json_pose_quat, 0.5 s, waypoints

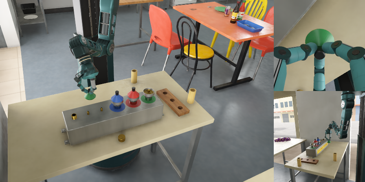R 278 -303 141, 0 -1 -100, -100 6 0, 11, tips 0 -13 152, 12 7 151, -12 7 152. Base. Camera 1113 -775 831, -58 56 -59, 68 74 3
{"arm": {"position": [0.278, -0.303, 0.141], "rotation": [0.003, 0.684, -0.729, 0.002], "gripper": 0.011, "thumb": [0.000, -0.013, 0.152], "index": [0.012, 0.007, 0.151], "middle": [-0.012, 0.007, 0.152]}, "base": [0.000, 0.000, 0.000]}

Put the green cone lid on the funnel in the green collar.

{"arm": {"position": [0.373, -0.154, 0.220], "rotation": [0.003, 0.756, -0.655, 0.000], "gripper": 0.000, "thumb": [0.000, -0.003, 0.147], "index": [0.000, 0.000, 0.145], "middle": [-0.001, -0.001, 0.145]}}
